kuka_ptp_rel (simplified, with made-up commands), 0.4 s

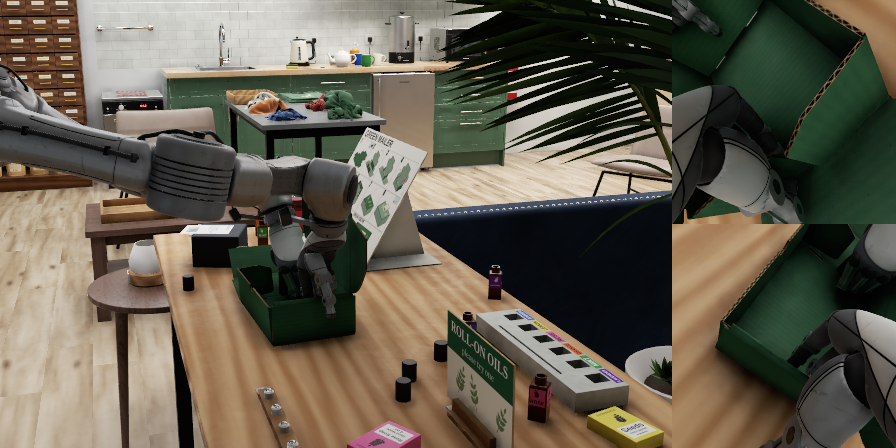R joints 68 45 -74 90 89 -67 -39, 655 -157 65, 4 -34 -94, -8 94 -35, 51, tips 11 7 135, 16 102 136, 7 46 73, -11 44 68. L joints 47 33 -53 91 61 -67 -37, 665 101 6, 21 22 -95, -5 98 21, 0, tips 18 -39 122, 21 -53 120, 7 -49 68, -11 -47 61. Torso joints 720. Base. Camera 330 -1430 571, 26 93 -26, 96 -27 -1

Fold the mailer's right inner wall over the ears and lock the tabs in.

R: PTP_REL {A1 0.01, A2 -0.98, A3 -0.75, A4 -1.03, A5 -0.83, A6 -0.35, A7 0.10}
R: GRIP(46.3)
R: SET_thumb({thumb_x 0.4, thumb_y 1.8, thumb_z -0.5})
R: SET_index({index_x -0.3, index_y -1.9, index_z -0.1})
L: PTP_REL {A1 0.62, A2 -0.66, A3 -0.08, A4 -1.33, A5 0.35, A6 0.06, A7 -0.47}
L: GRIP(0.4)
